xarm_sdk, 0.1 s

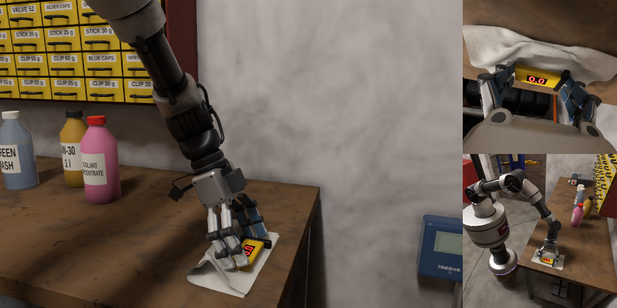R 588 -164 22, -1 -43 -90, 100 -2 0, 101. Camera 35 -339 345, 91 34 -24, 35 -94 0
arm.set_servo_cartesian([587.6, -164.0, 22.2, 180.0, 25.4, 88.9])
arm.set_gripper_position(715)

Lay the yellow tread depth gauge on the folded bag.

arm.set_servo_cartesian([587.5, -164.0, 22.4, 180.0, 25.4, 88.9])
arm.set_gripper_position(850)
